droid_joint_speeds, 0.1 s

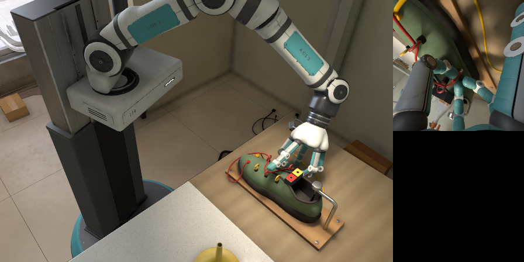R joints -22 50 83 -37 69 52, 632 81 73, -2 -61 -79, 99 -14 8, 15, tips 0 -16 132, 113 -37 129, 9 13 132, -8 13 132, -106 -34 135. Torso joints 736. Base. Camera 730 -590 825, -39 61 -69, 84 54 0

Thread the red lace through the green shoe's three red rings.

[0.00, 0.00, 0.00, 0.00, 0.00, 0.00, 0.96, 0.000, 0.000, 0.000, 0.000, 0.000, 0.000, 0.000, 0.000, 0.000, 0.000, 0.000, 0.000, 0.000, 0.000, 0.000, 0.000, 0.000, 0.000, 0.00]
